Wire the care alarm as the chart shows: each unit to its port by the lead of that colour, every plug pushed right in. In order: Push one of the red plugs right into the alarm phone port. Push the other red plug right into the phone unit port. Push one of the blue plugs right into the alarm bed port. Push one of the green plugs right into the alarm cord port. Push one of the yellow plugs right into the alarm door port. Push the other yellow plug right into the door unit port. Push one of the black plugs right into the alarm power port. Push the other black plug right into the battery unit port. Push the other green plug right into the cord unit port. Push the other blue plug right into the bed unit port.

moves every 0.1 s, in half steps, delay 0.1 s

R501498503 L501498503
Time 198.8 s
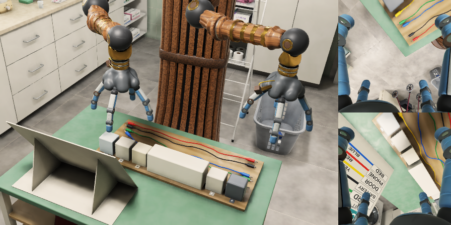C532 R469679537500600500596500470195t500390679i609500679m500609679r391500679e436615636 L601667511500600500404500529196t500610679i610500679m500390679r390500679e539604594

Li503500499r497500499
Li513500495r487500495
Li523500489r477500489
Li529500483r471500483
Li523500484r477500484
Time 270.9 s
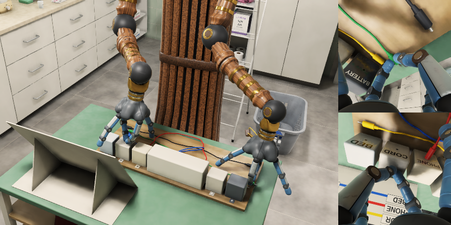C532 R473717545483598488555500417000t500493679i616500677m500507679r383500677e462642654 L594735510484597480544525586005t500510676i637500665m501486678r364500666e559635611

L520498493i494500504r505500504
Lt500498500i496500503m500505498r505500503
Rr502500500 Li495500503r502500501
Lt500500501i498500501m501499501r499500499
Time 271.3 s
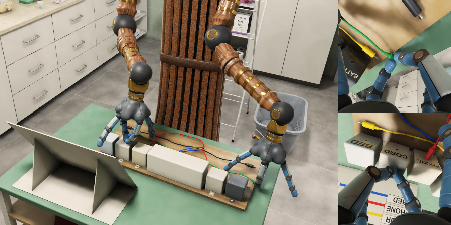C532 R473717545482598489555500417000t500493679i616500677m500507679r383500677e462642654 L599735508484597480543524587000t500511677i629500671m499491675r369500669e561633607

Li501500499r499500499
L498500499501500496500t500503500i507500495m501497501r497500498
L498498499504498495500t500506501i513500491m501493502r491500493
L496498499509498493500t500508501i516500488m501490502r486500489
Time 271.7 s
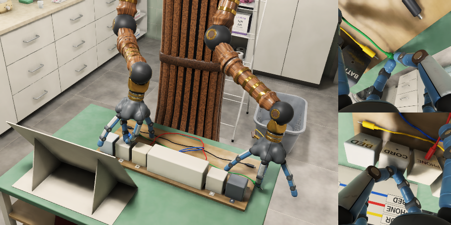C532 R473717545482598489555500417000t500493679i616500677m500507679r385500677e462642654 L599735508486597481543524587002t500511677i629500671m499490676r368500669e560633608

L496500499513500488500t500507501i513500490
L495502496516500485500m500495501r493500494
L495504496519498484500i504500497
L499506497516498485500
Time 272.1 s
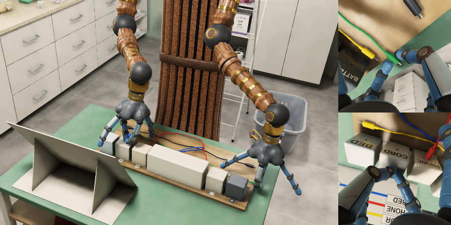C532 R473717545483598489555500417000t500493679i616500677m500507679r385500677e462642654 L598735508493599489544512589020t500520678i644500659m500481678r355500659e560631604

L499506497512500490500
L498504499507500494500
hold
hold
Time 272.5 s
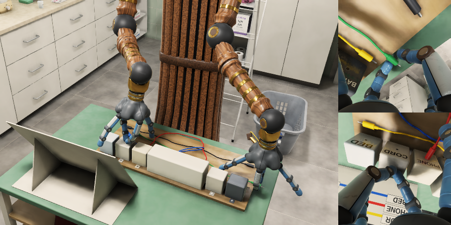C532 R473717545483598489555500417000t500493679i616500677m500507679r385500677e462642654 L599737507501600499544500590021t500520679i646500657m500480678r354500657e561628598

hold
L496498499501506503500
L493496497503510503500
hold
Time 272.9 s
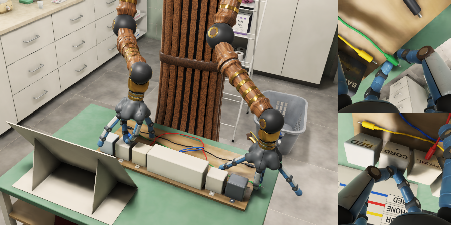C532 R473717545483598489555500417000t500493679i616500677m500507679r385500677e462642654 L598736507501600499545500589021t500520679i646500657m500480678r354500657e561628598

L498500499500502500500
hold
hold
Lt500498500m500502500
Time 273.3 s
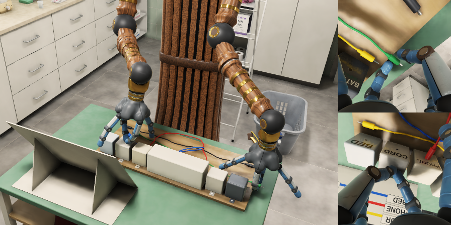C532 R473717545483598489555500417000t500493679i616500677m500507679r385500677e462642654 L598736507500600500548500588021t500520679i646500657m500480678r354500657e562628597

Lt500496500m500504500
Lt500496500
Lt500496500m500505500
Lt500496500m500505500
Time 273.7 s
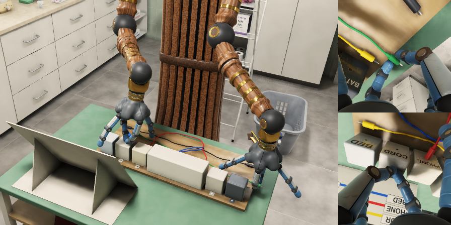C532 R473717545483598489555500417000t500493679i616500677m500507679r385500677e462642654 L598736507500600500548500588015t500517679i646500657m500483679r354500657e562628597

Lt500496500m500505500
Lt500496498i499500501m500507496r501500501
Lt500486491i496500503m500522485r506500505
Lt500476483i493500506m500535473r508500506
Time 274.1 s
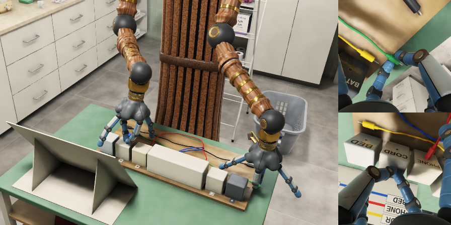C532 R473717545483598489555500417000t500493679i616500677m500507679r385500677e462642654 L598736507500600500548500588009t500514679i646500657m500486680r354500658e562628597

Lt500473480i492500506m500537470r508500506
L499496502i492500506r508500506
L500490504t500474482i492500506m500537471r508500506
L502482507499500497500i492500505r508500505
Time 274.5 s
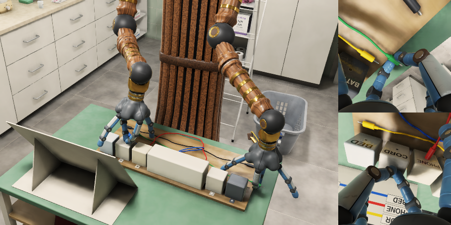C532 R473717545482598489555500417000t500493679i616500677m500507679r385500677e462642654 L598736507500600500548500588006t500513677i637500664m500487678r363500665e561628597

L504470512498500495500i492500505r508500505
L504464517498500495500i492500505r508500505e477508528
L505466515498500495500i492500505r508500505e481506523
L502472511498500495500i491500505r509500504e487504517
